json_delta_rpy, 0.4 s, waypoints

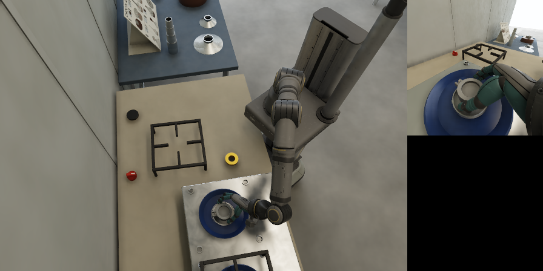R 544 196 129, 63 -16 -76, -25 -97 0, 66, tips 14 0 105, 18 80 106, 4 79 105. Base. Camera 765 376 1181, -30 -39 -87, -78 63 -2

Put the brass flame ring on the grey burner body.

{"arm": {"position": {"x": -0.6, "y": 0.1, "z": 9.6}, "grip": 0.85, "thumb": {"thumb_x": -0.8, "thumb_y": -2.0, "thumb_z": -0.1}, "index": {"index_x": 0.0, "index_y": 0.1, "index_z": 0.0}, "middle": {"middle_x": -1.0, "middle_y": 1.0, "middle_z": 0.0}}, "base": {"forward": -0.1, "left": -0.1, "turn_left": 0.0}}
